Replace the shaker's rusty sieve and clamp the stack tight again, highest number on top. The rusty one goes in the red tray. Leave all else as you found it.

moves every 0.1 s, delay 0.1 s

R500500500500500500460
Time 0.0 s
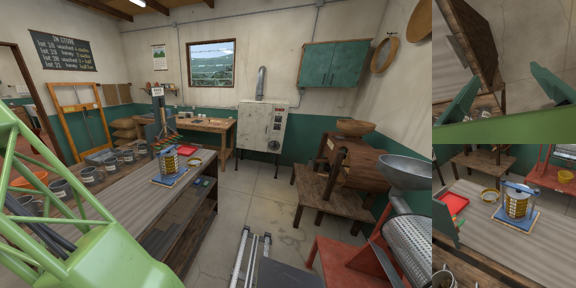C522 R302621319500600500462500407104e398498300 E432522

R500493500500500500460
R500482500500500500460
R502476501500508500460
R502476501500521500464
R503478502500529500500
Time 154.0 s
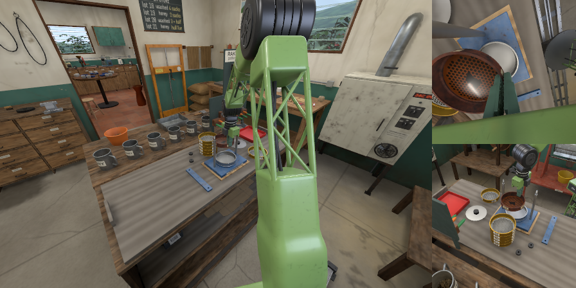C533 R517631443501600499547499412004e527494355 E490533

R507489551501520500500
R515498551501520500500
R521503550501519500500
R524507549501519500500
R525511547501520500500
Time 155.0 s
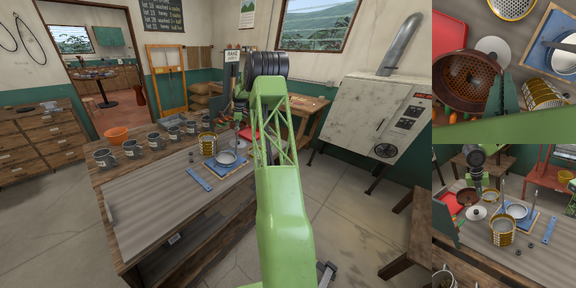C533 R537633496500600499472499404004e537523390 E490533

R529521542501520499500
R528522541501520499500
R527523540501519500500
R527527538501519500500
R524529534501518500500
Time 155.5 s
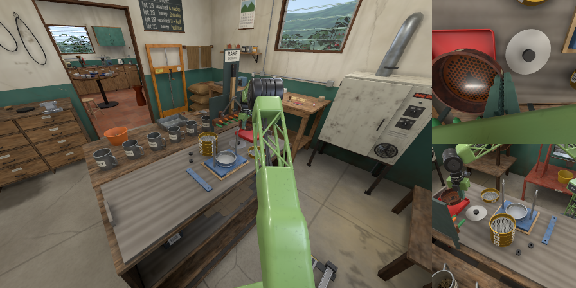C533 R554646521500600499436499423004e548552412 E490533

R517527523501512499500
R510521512501506499500
R503510505
R501503502500501500500
hold
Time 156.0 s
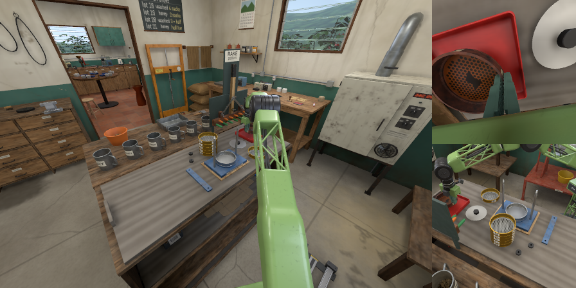C533 R561657530500600500424500435004e551564418 E490533

hold
R499503498
R500507497501500499500
R500512498
R500514500
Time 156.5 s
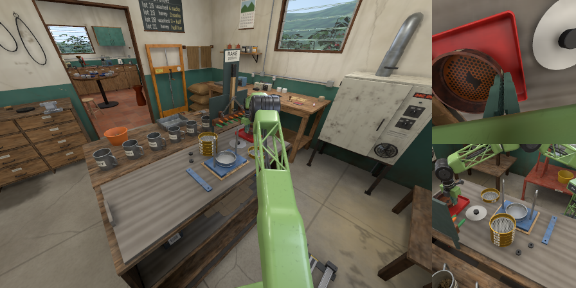C533 R561659529500600500424500435004e551564418 E490533

R500517500
R500515500
R500508500
hold
hold
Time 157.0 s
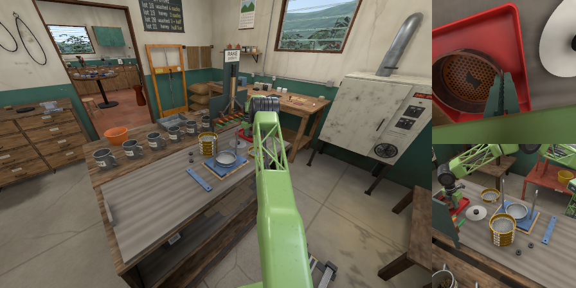C533 R561666529500600500424500435004e551566419 E490533

hold
R500501500500500500515
hold
hold
hold
R500500500
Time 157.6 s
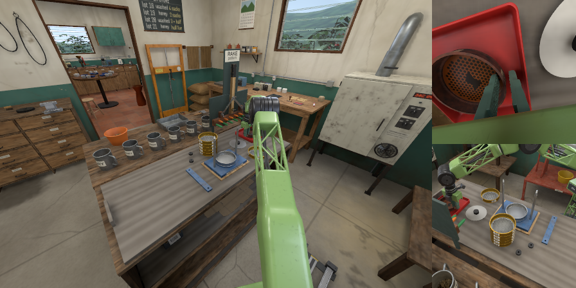C533 R561666529500600500424500435021e551566420 E490533

hold
R500495500
R500484500
R500474497
R500467491500499500500
R499465480500497500507
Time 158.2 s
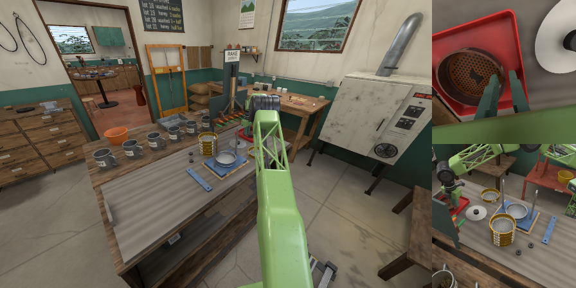C533 R561660528500600500424500435021e551563418 E490533

R499467466500493500500
R501475455500490500500
R503485449499489500500
R504495447499489500500
R504503447499489500500
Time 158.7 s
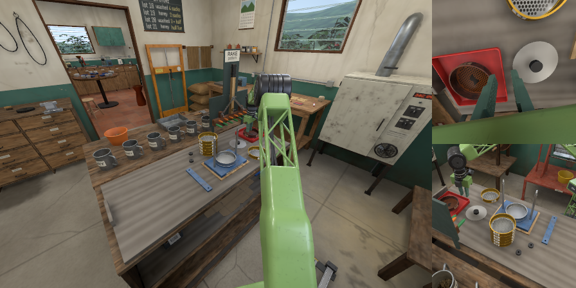C533 R561645509501600500434501425028e551538402 E490533

R504506447499489500500
R504509448499490500500
R504510447500490500500
R504511448500489500500
R504513449499489500500
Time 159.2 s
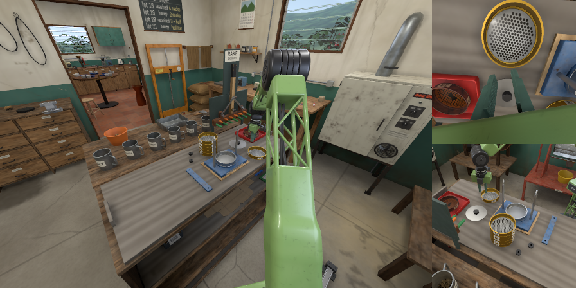C533 R563649479501600501450501413028e552518385 E490533

R504516450499490500500
R503515457499492500500
R502514469499495500500
R501512483499497500500
R501505494
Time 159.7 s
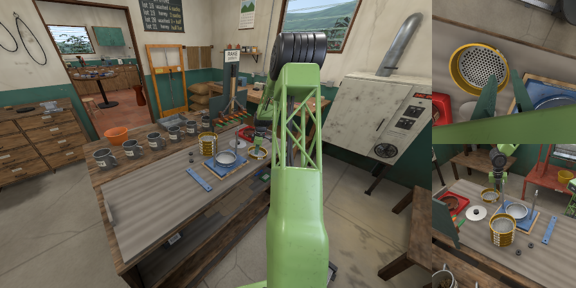C533 R565658454500600500466500406028e554510376 E490533

hold
R500500500
hold
hold
R500508501
R500517501
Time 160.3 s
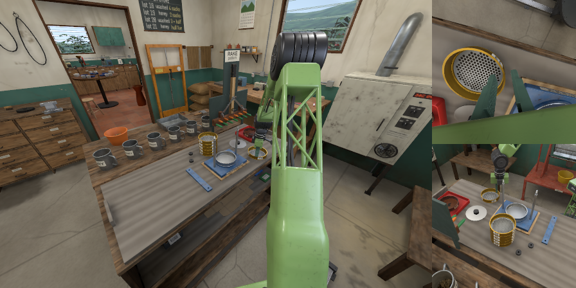C533 R565658453500600500467500406028e554510376 E490533

R500521501
R500517501
R500509501
hold
hold
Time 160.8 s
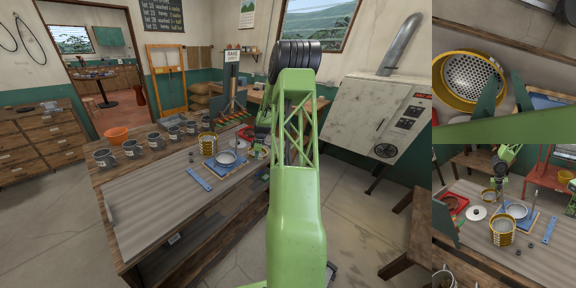C533 R565667453500600500467500406028e554514380 E490533

R500500500500500500472
hold
hold
hold
hold
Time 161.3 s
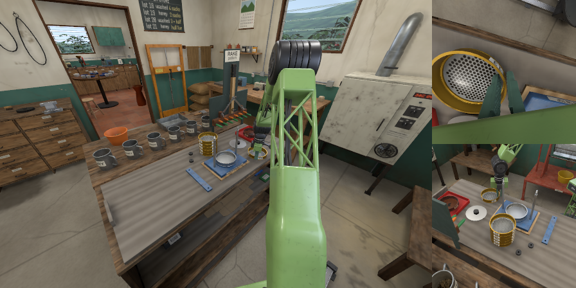C533 R565667453500600500467500406007e554514381 E490533

hold
R500500500
hold
hold
hold
R500494500
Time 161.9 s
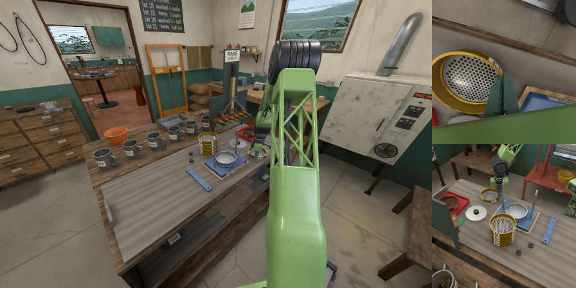C533 R565667453500600500467500406003e554514381 E490533

R500487499
R498477493501499500500
R495470486501495500500
R489466474500486500500
R484468464500479500500
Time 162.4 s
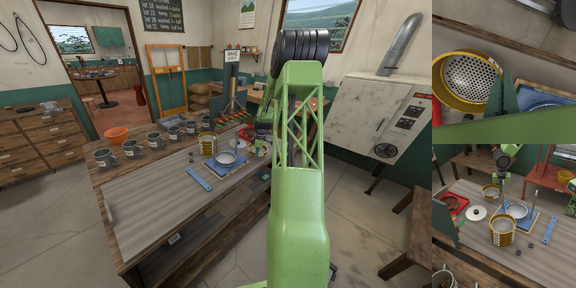C533 R562654447500600500477500403003e552505370 E490533

R479472459500475500500
R475476458500474500500
R467481463500474500500
R461485468500475500500
R456493481499476500500
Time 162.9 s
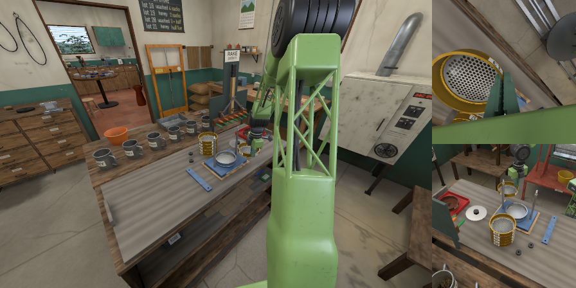C533 R548642428500600501521500402003e545493353 E490533

R454500495499476500500
R455510512500476501500
R461517522500477501500
R474522521500484500500
R486520514501491500500
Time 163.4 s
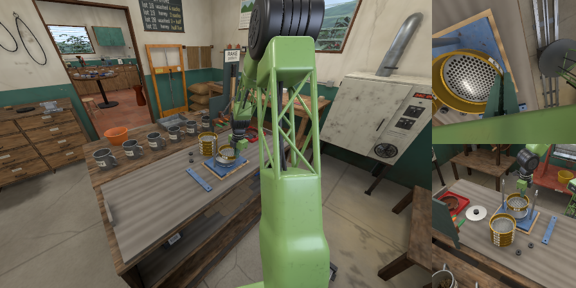C533 R525648431501600499562499422003e530496357 E490533

R495511506501496501500
hold
hold
hold
R500503501
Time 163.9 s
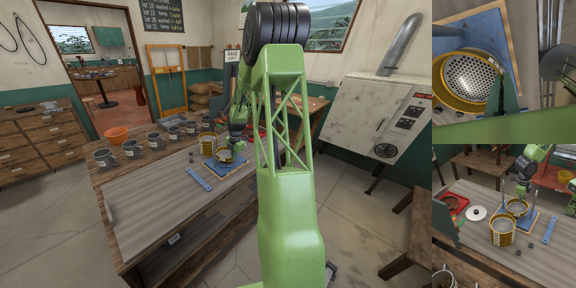C533 R524651433500600500565499424003e530498360 E490533

R500507501
R500509501
R500508500
R500505499
hold
